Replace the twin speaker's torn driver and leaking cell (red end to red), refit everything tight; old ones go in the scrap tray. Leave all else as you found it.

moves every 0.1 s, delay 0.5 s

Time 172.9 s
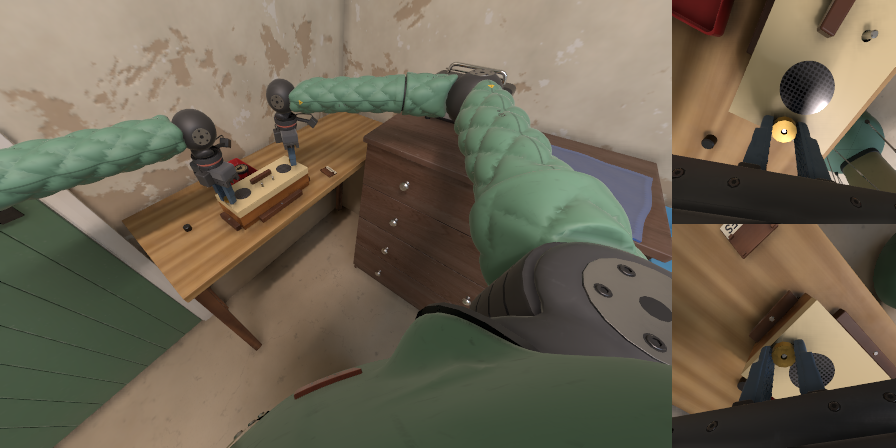C549 R462617422500600500526500404023e584550389 L420617372500600500591500459024e335552278 E472549

R499498498500511500510
R499498498500509500500
hold
hold
R500498499
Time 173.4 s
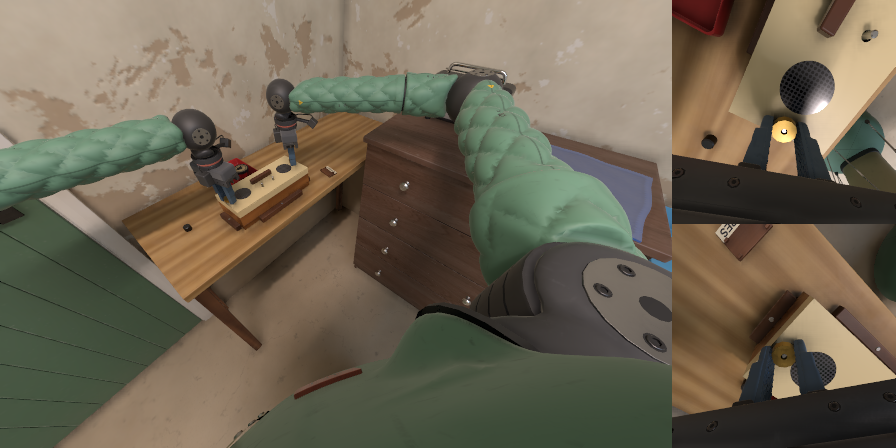C549 R462617422500600500523500403023e584550389 L420617372500600500591500459024e335552278 E472549

Re493500502
hold
hold
hold
R500498499500480500500
R500498499500461500500
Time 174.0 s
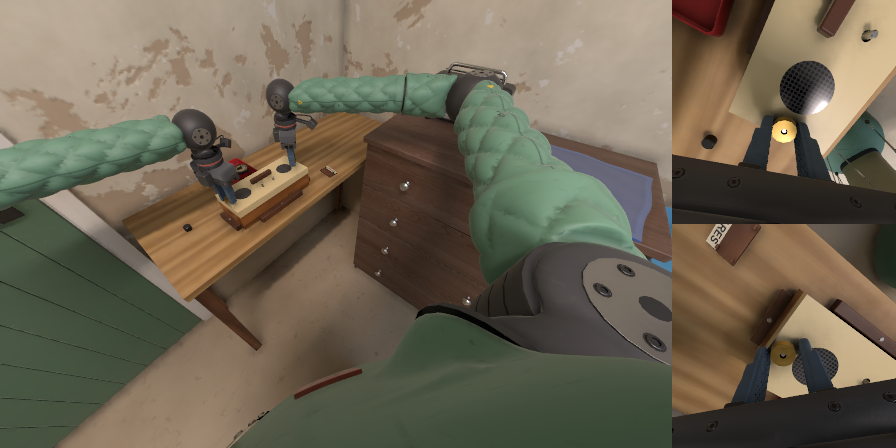C549 R462617422500600500514500401033e584550389 L420617372500600500591500459024e335552278 E472549

R500498499500452500500
R499498499501452500500e493502502
R499499498501451500500
R500498498500451500500
R500498499500451500500
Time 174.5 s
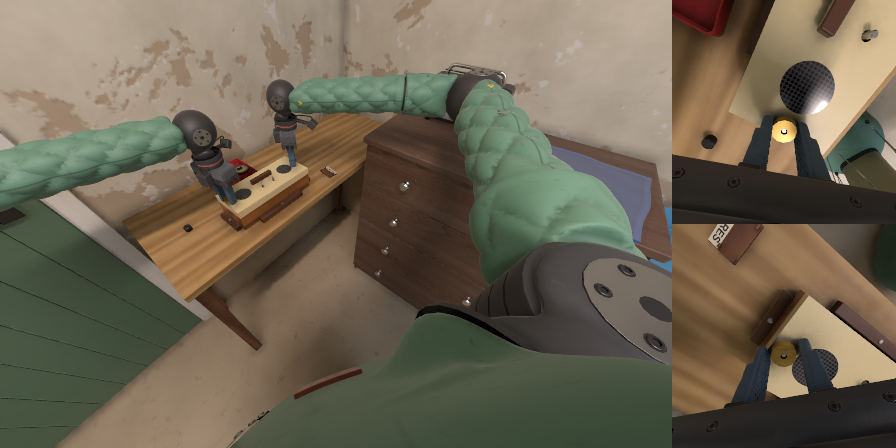C549 R462617422500600500523500403033e584550389 L420617372500600500591500459024e335552278 E472549

R500498499500453500500e493502502
R500499499500463500500
R500498499500473500467
R500498499500485500500
hold
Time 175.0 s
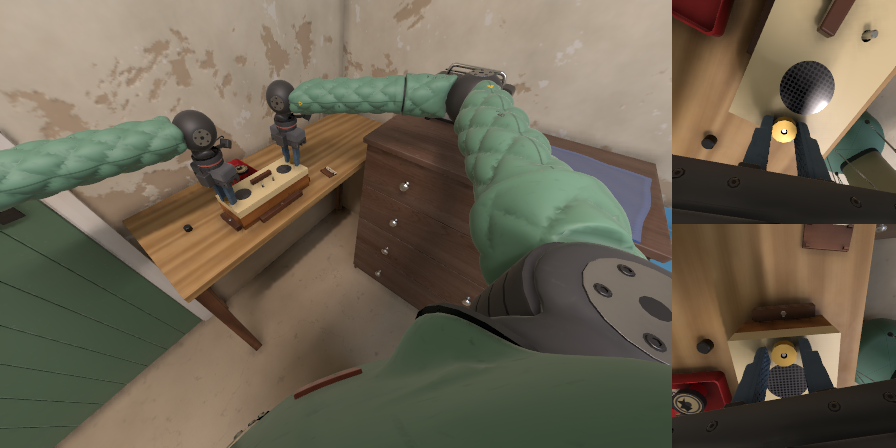C549 R462617422500600500590500455033e584550389 L420617372500600500591500459024e335552278 E472549

hold
R499498498501504500500
R499498498501519500500
R499498498500535500500
R499498498500536500500e493502502
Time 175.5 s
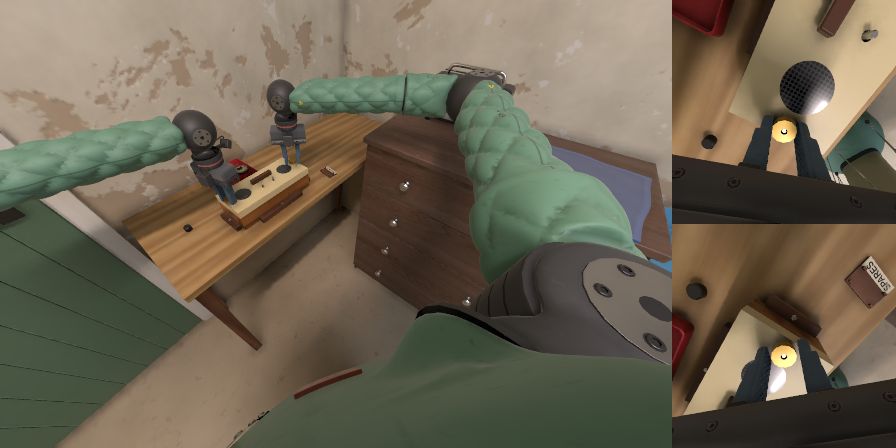C549 R462617422500600500599500514024e584550389 L420617372500600500591500459024e335552278 E472549

R499498498500528500500
R499498499500517500500
R499498499500508500500
hold
hold
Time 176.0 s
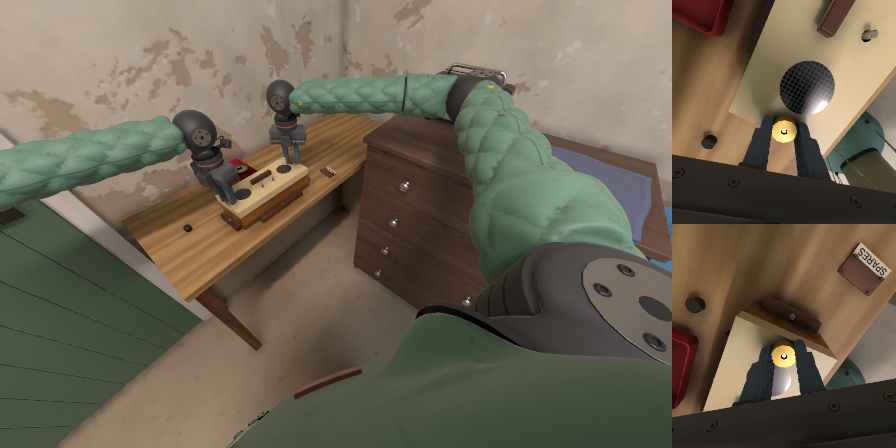C549 R462617422500600501600500490023e584551389 L420617372500600500591500459024e335552278 E472549

R499498499500501500510 L500498499500501500510
hold
hold
hold
R500497498 L500498498
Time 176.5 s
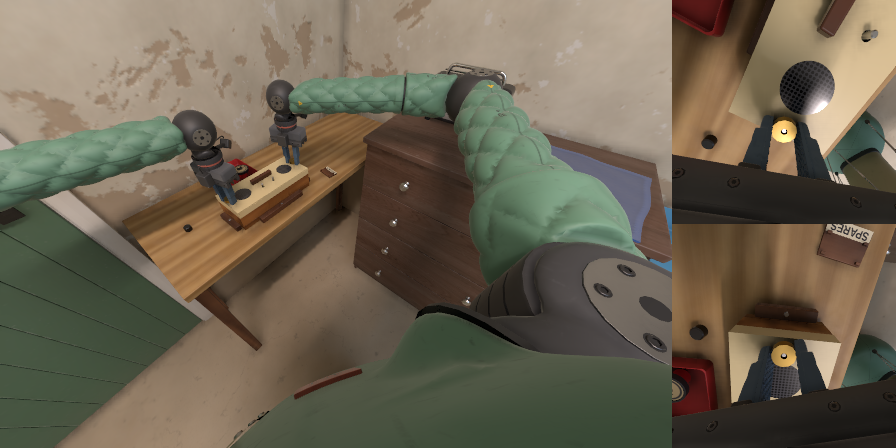C549 R462617422500600500594500465025e584550389 L420617372500600500591500459024e335552278 E472549

R500491498 L500491498
R499484500500498500500 L498484498501498500500
R492480504500489500500 L490480496501489500500
R483481508500479500500e485500502 L480482492500480500500e492493489
R473488512500470500500e466498507 L470491490500470500500e490496483
R469498516500464500500e459502507 L464502488500464500500e487504480
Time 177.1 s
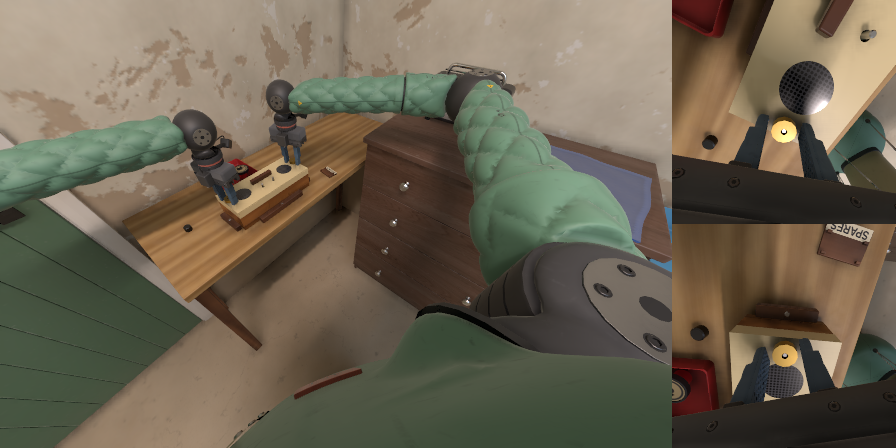C549 R462617422500600500593500465035e584550389 L420617372500600500591500458034e335552278 E472549

R467504517500461500500e457504506 L463510488500462500500e486509479
R470511516500462500500 L464515487500462500500e487512478
R471514517501462500500 L464516488500462500500e488511478
R472518516501464500500 L465518488500464500500
R474525514500467500500 L467523488500465500500
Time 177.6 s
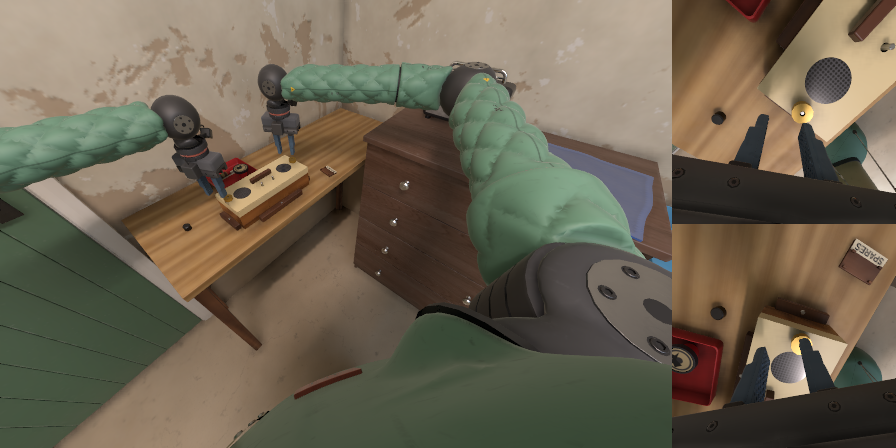C549 R456609426500600500600500491035e577547390 L413609370500600500599500483034e331547273 E472549

R479527511500473501500 L471523490500469500500
R487526507501482501500 L479521493500478500500
R494521503501491501500 L488517495500486500500
R499510500 L497509497
L500501499
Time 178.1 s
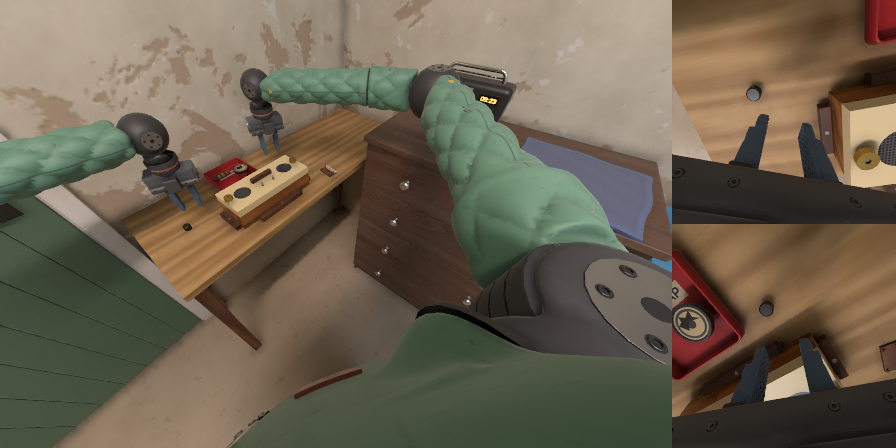C549 R440615435501600500583500556035e559549393 L394617364500600500587500550034e324551259 E472549

L502498500500500501500
R501498500500500500500
hold
hold
hold
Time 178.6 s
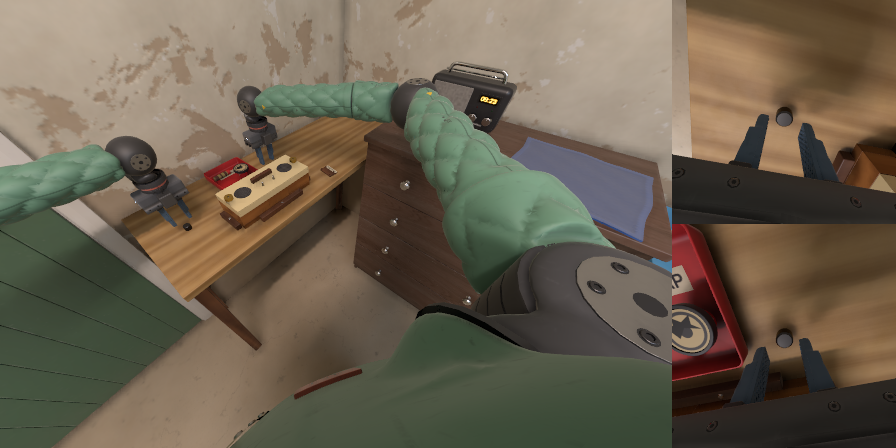C549 R434627439500600500564500577035e552555393 L385627361500600500564500577034e321556252 E472549

hold
R502498500 L502498500
hold
hold
R501499499
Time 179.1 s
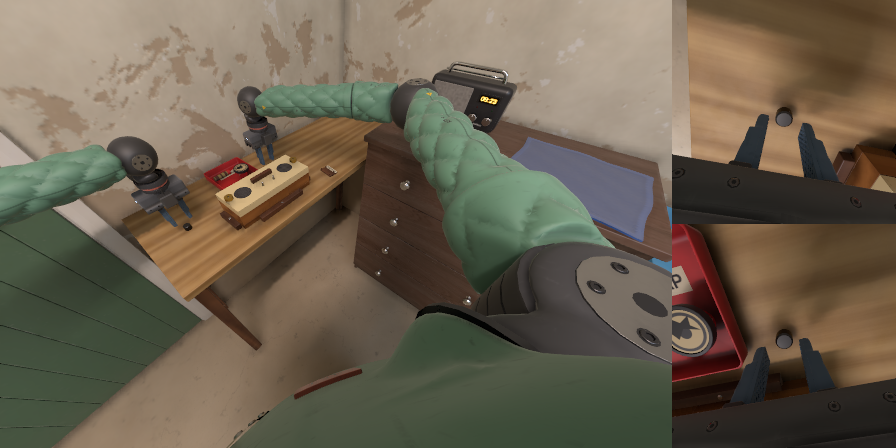C549 R434627439500600500564500577035e552556393 L385627361500600500564500577034e321556252 E472549

hold
R501503499
R500511499
R500517500
R500519500
R501514500500500500465 L501503499e503503506
R501507498 L501511498e503505506
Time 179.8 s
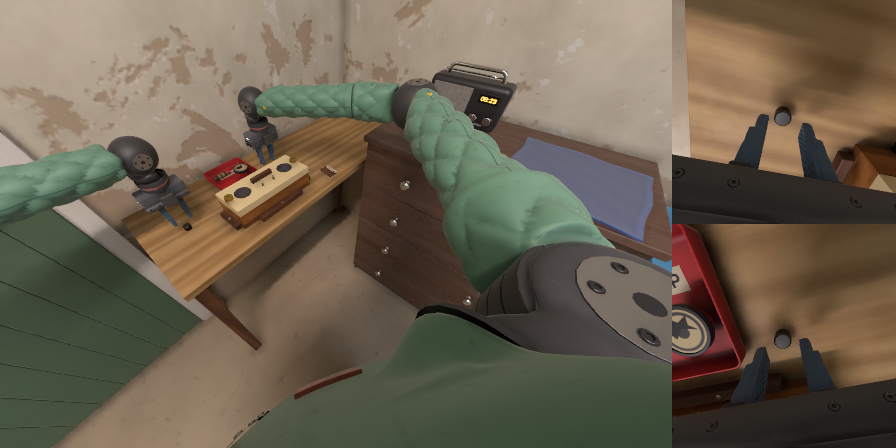C549 R434627439500600500564500577035e552556393 L385627361500600500564500577034e321556253 E472549

L501517497
L501520497
L500514499
L500506500
hold
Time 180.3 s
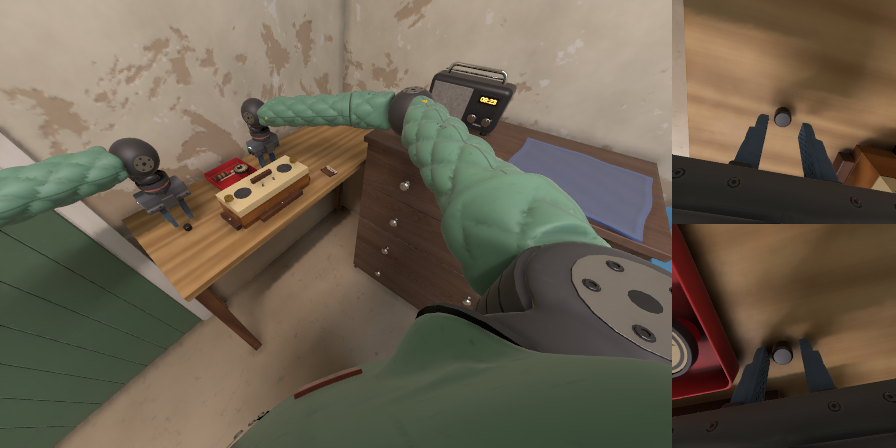C549 R434636439500600500564500577031e551560392 L385629361500600500564500577034e321557252 E472549

hold
L501498499500500500465
hold
hold
hold
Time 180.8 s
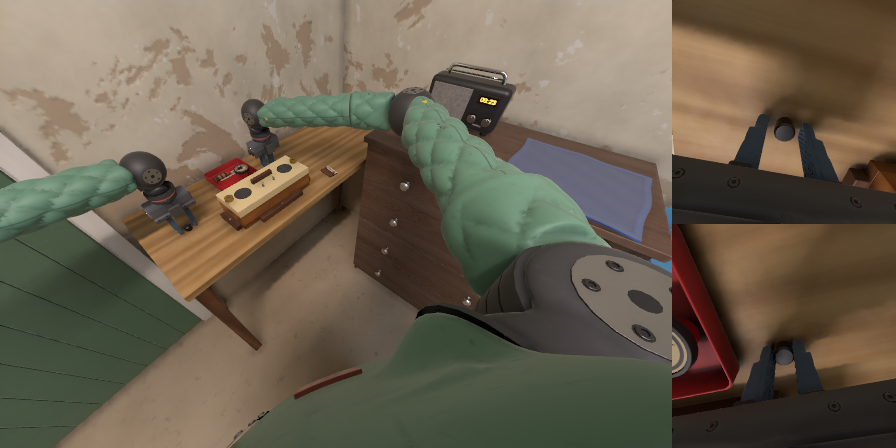C549 R434636439500600500564500577021e551560393 L385636361500600500564500577034e322560253 E472549

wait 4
R501495499
R501489499
R502478498
R503468494
R506460486 L501495500
R510457475 L502489500
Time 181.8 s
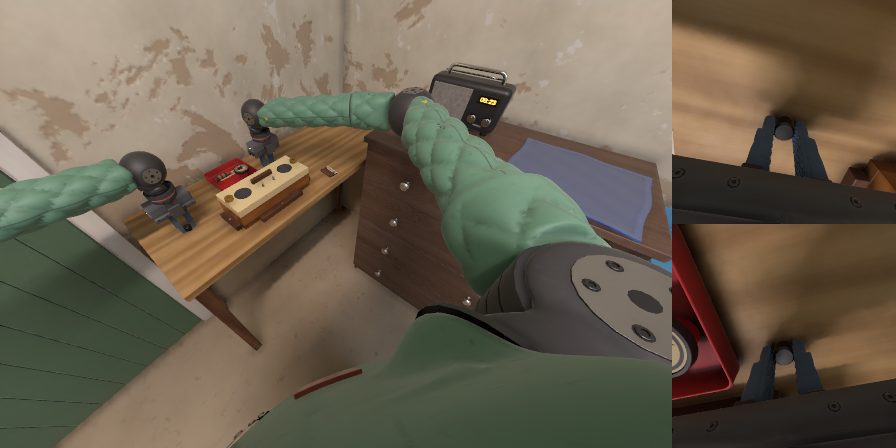C549 R434636439500600500564500577021e551560393 L385636360500600500564500577021e322560253 E472549

R514459466 L508479502
R518465459e519485499 L516469506e503498509
R519473455 L525462511e510485524
R520479452 L532459515
R521485452 L536457518
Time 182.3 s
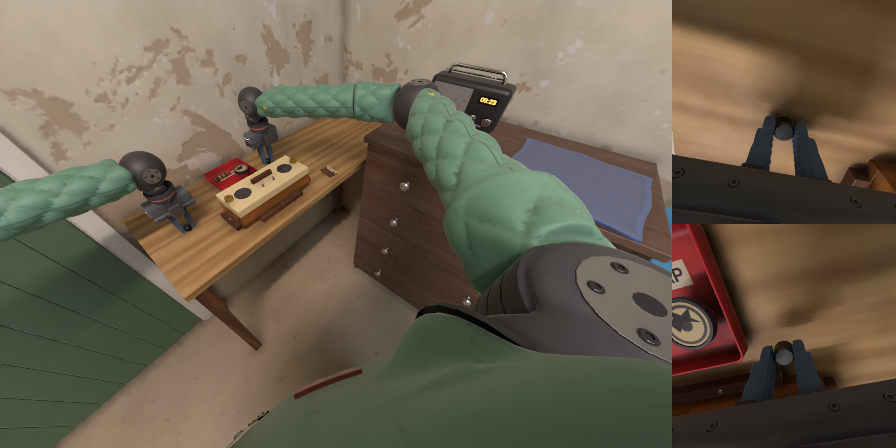C549 R435624437500600500564500577021e554555393 L385636360500600500564500577021e322560253 E472549

R520489452 L537459517
R517492458 L532465514
R512495468 L524474510
R507497480 L514485506
L505493502
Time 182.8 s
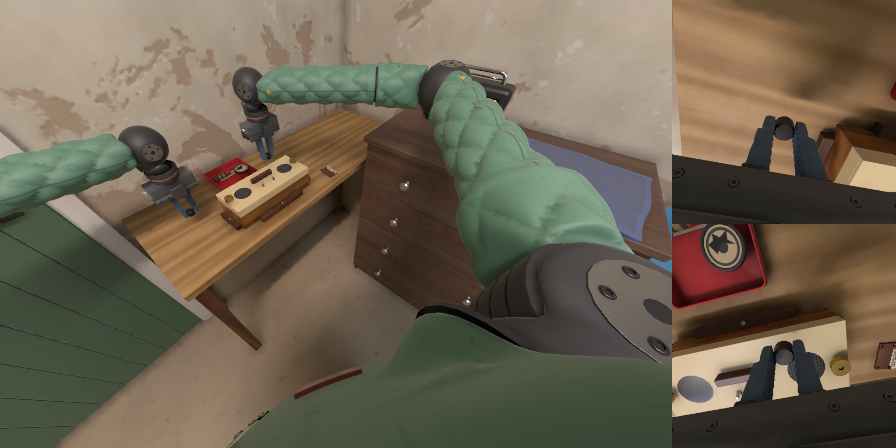C549 R443608416500600500564500577021e568546392 L394620365500600500564500577021e324553260 E472549

Le503501505
hold
hold
hold
hold
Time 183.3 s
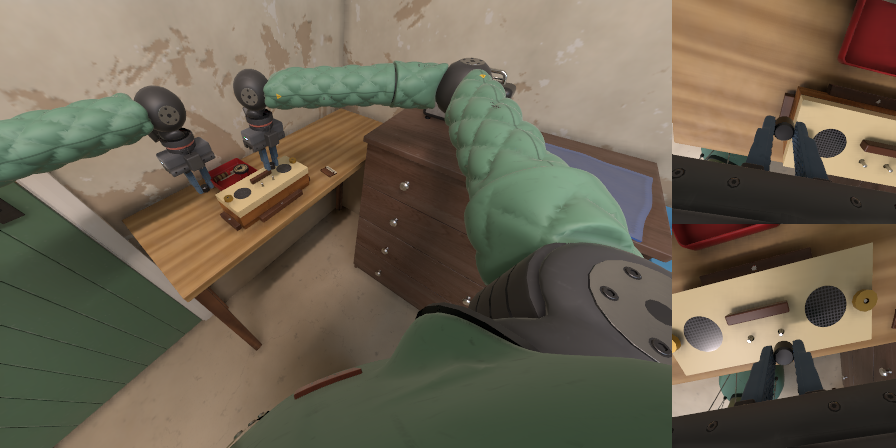C549 R450605398500600500564500577021e576545391 L408605372500600500564501577021e331547272 E472549

R499498498 L499499498
hold
L499499498
hold
hold
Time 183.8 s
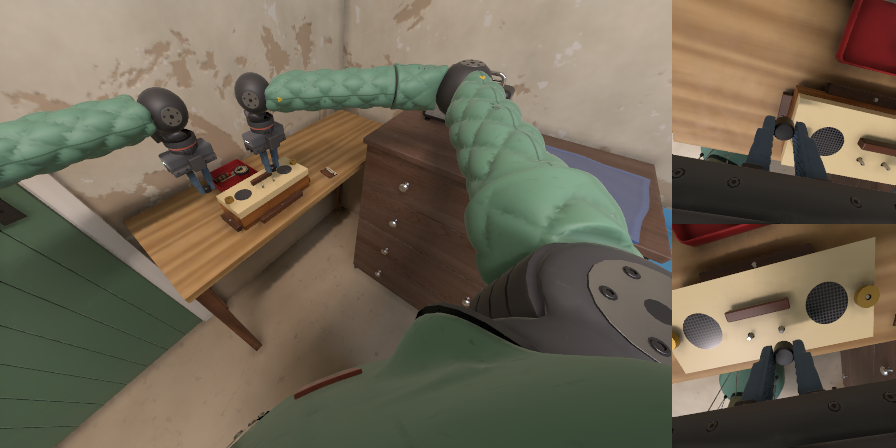C549 R451606397500600500564500577021e577546391 L408606372500600500564500577021e331547272 E472549

R498504500
R497510501
R496515502
R497517502
R498515501
R499512500
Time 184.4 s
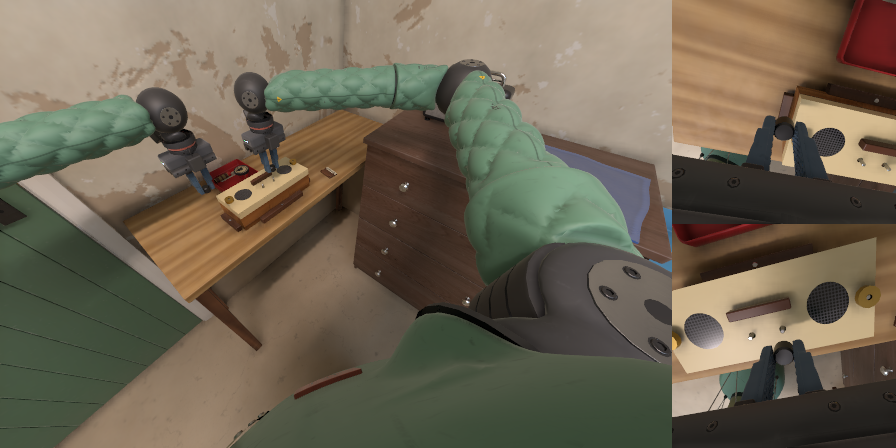C549 R450606397500600500564500577021e577546391 L408606372500600500564500577021e331547272 E472549

R500510499501500500500
R500511498
R500512499
R500511499
R500511499
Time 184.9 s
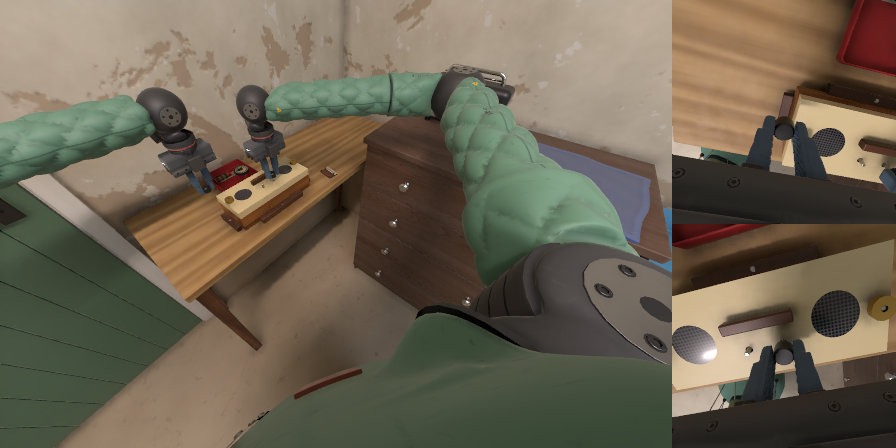C549 R449614398500600499564500577021e575550391 L408606372500600500564500577021e331547272 E472549

R500511499
hold
hold
R500505499
R500501499 L500498499
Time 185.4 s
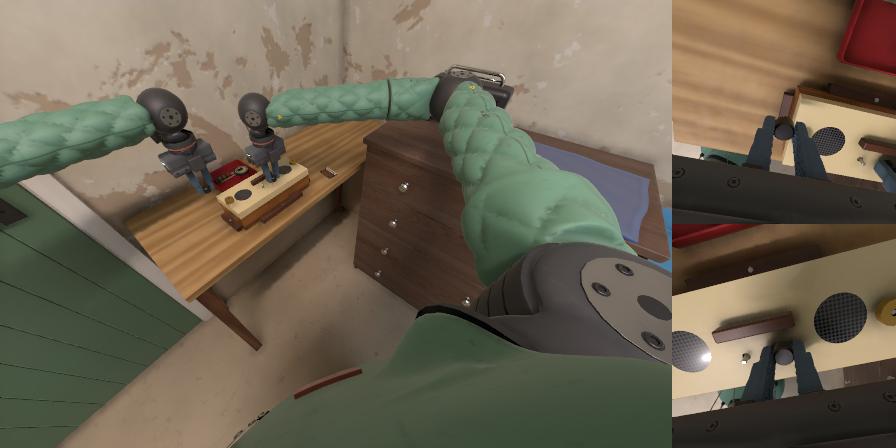C549 R448617399500600501564500577021e574552392 L408606372500600500564500577021e331548272 E472549

R500497499
R500493499
hold
R501494498
hold
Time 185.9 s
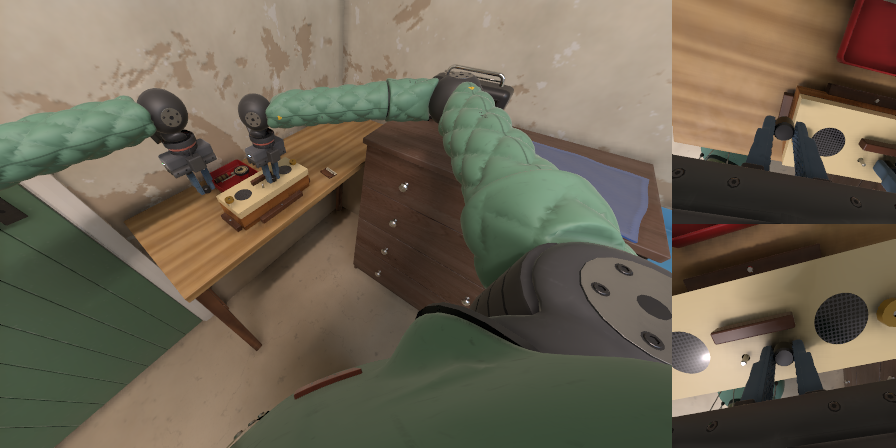C549 R448618399500600500564500577021e574552392 L408606372500600500564500577021e331548273 E472549

hold
hold
hold
R499497499
R499498499500500500513
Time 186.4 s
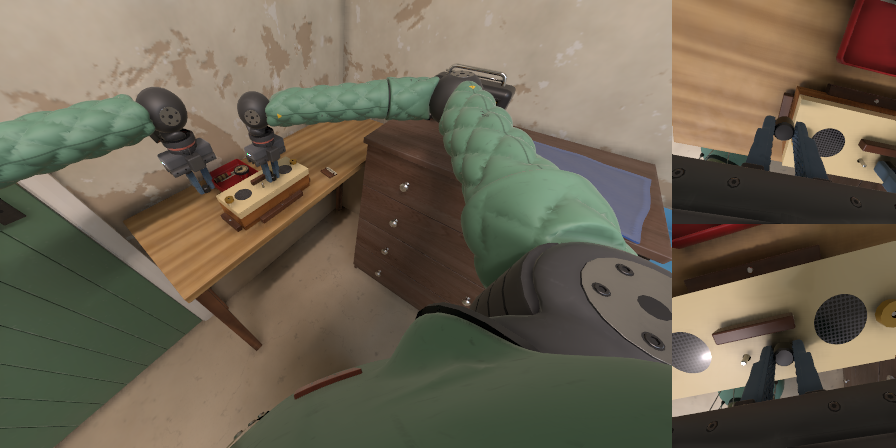C549 R449617398500600500564500577021e575551391 L408606372500600500564500577021e331547271 E472549

hold
R500499499
hold
R500499499
R500491499
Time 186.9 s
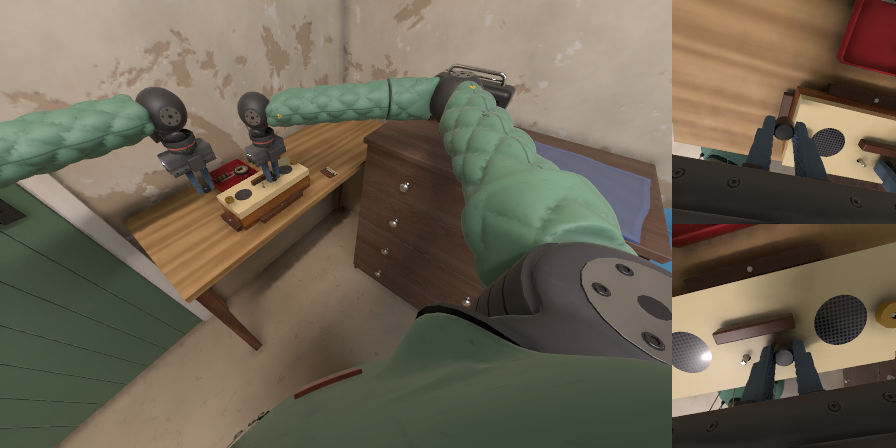C549 R449617398500600500564500577021e575551391 L408606371500600500564500577021e331547271 E472549

R501483500500500501536 L501498499
R509475509e505491499 L506498501
R519473521e510489498 L513498505
R528474533e519490496 L523499510
R534481539 L533499515
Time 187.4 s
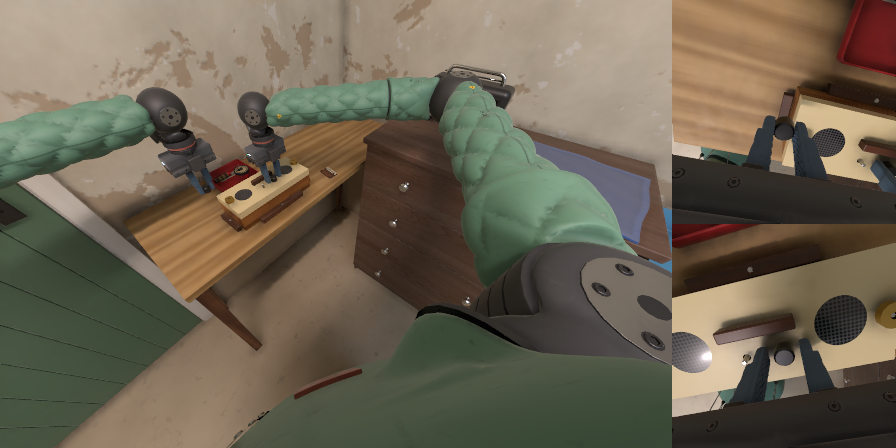C549 R449617398500600500564500577034e575551391 L408606372500600500564500577021e331547272 E472549

R537485544 L543499520e527505537
R537486544 L548497524e534501543
R535489541 L549499523e534503540
R533491538 L545499520e533505536
R525493529 L534498515e527505528
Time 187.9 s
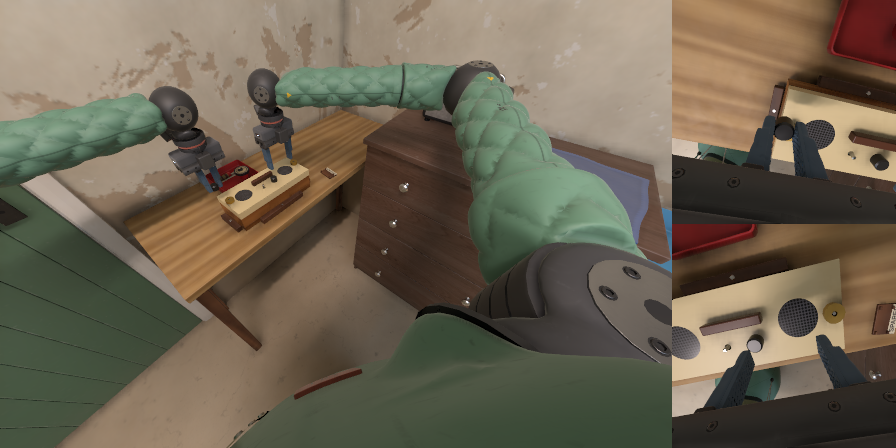C549 R457605409499600500564500577070e581545390 L415606375500600500564500577021e334547276 E472549

R517494520501500499500e501503500 L523498510e521505520
R507497509 L510499504e511506511
Re494508502 L503499500e506506506
Le503503503
hold
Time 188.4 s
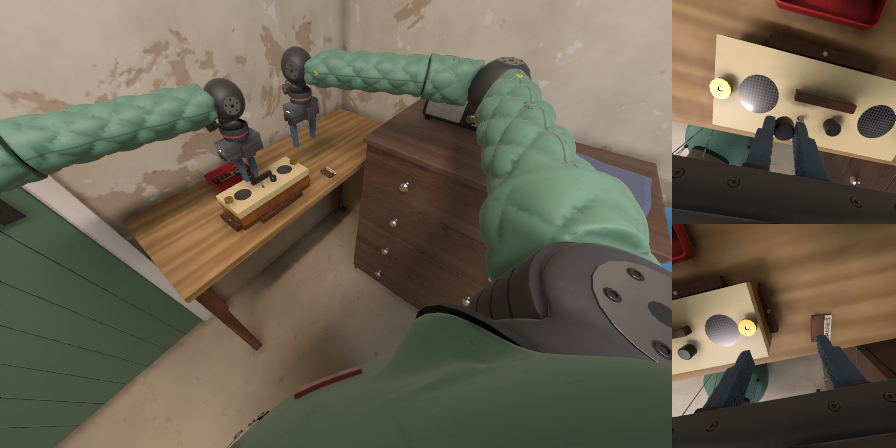C549 R475600431499600499564501577070e594544386 L438606386499600499564501577021e348547294 E472549

hold
L499506499
L498510500
L497515501
L497516501
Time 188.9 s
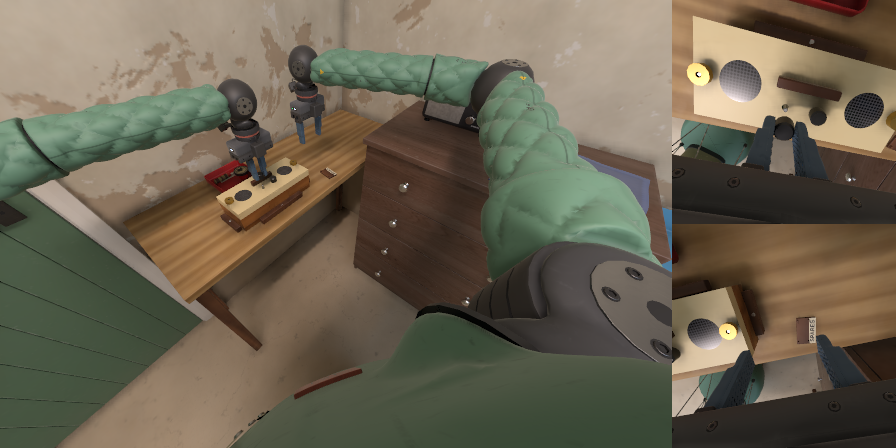C549 R479601435500600500564500577070e596545385 L442607388500600500564500577021e353549299 E472549

L498514500
L500511499
L500510498
L500510498
L500510498
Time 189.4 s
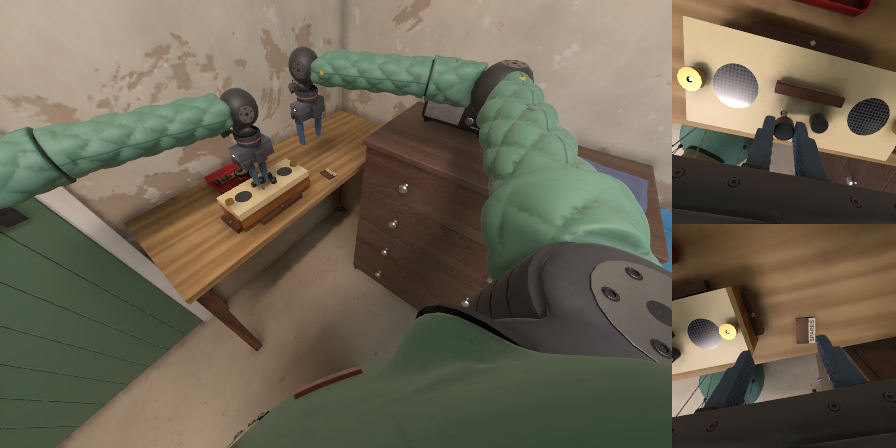C549 R479601435500600500564500577070e596545385 L442613389500600499564501577021e353552299 E472549

L500509499
L500510499
hold
hold
L500506499
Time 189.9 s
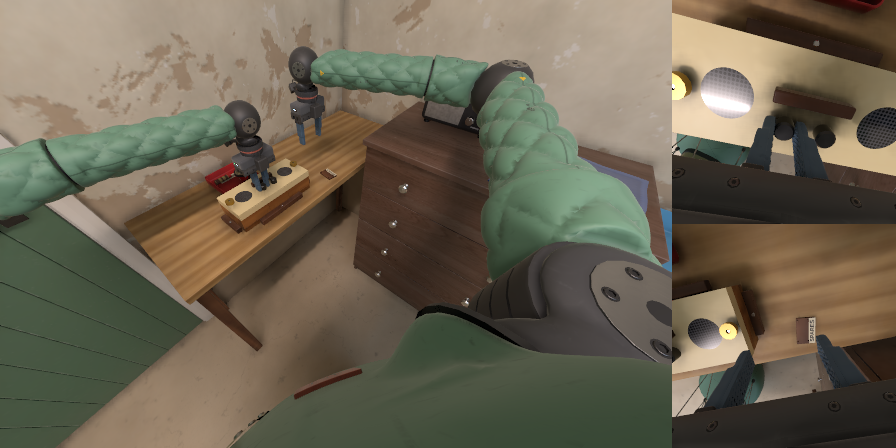C549 R479601435500600500564500577070e596545385 L442619389500600500564500577021e353556299 E472549

L500501499e503500503
L500497499e502498502
L500494498
L500493498
hold
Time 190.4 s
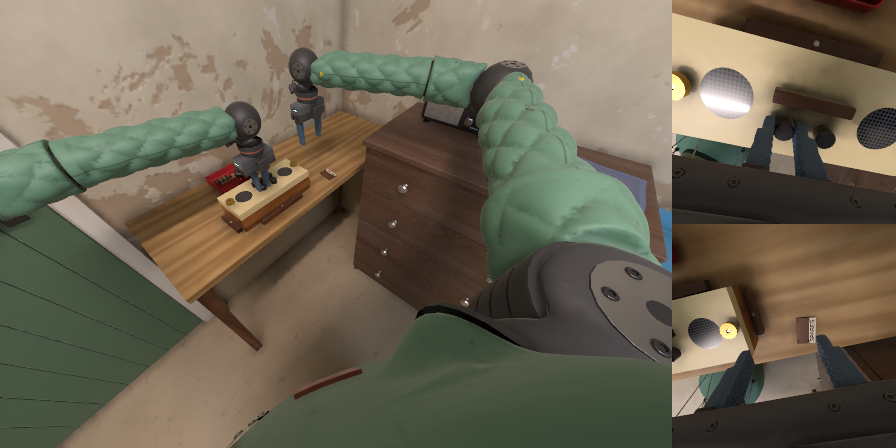C549 R478601435500600500564500577070e595545386 L441619390500600500564500577021e353557300 E472549

hold
L500497498
L500498498501500500513
hold
hold
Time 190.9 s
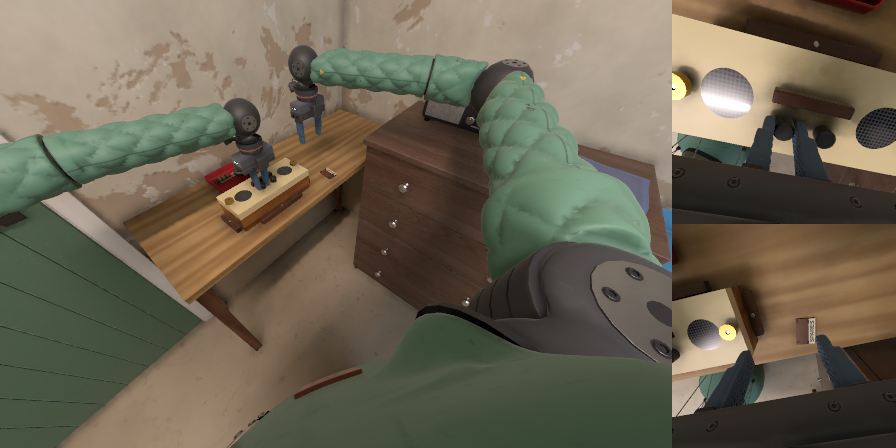C549 R479601435500600500564500577070e596545385 L442618389500600499564501577021e353554299 E472549

L499499499
L499499499
L499492499
L499483498500500500536
L494476491
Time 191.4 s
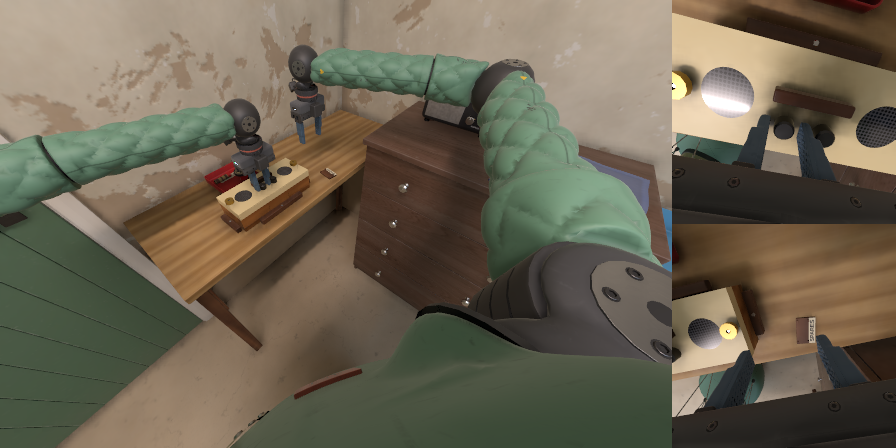C549 R479600434500600500564500577070e596544385 L442617389500600500564500577034e353554299 E472549

L488473483
L479473475
L475477469e478493477
L473482468e476493473
L475485470
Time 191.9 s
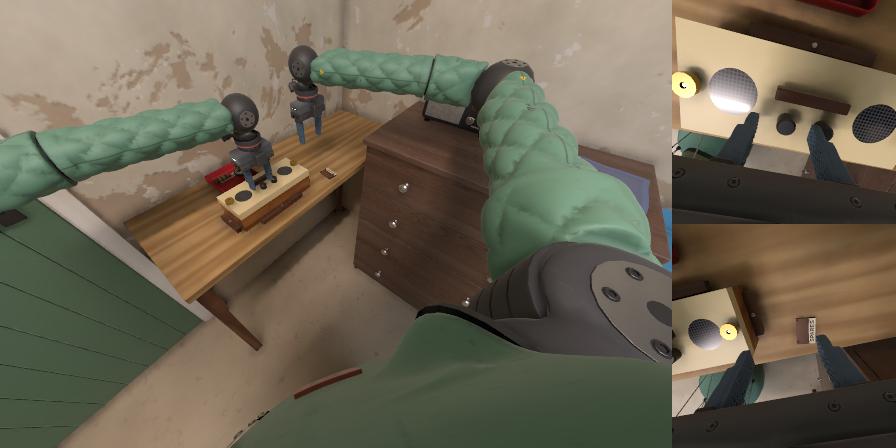C549 R479601435500600500564500577070e596545385 L441614389500600500564500577066e353553299 E472549

L482491477
L488491485
L494496491
hold
hold
